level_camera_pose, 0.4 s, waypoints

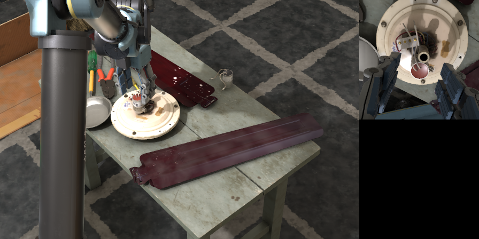R -150 1026 1142, 0 100 0, 84 0 -54, 60. Camera 1643, -3 71 71, 100 4 0
R462756536500600500584500446060

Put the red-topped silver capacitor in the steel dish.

R463763535500600500584500446060
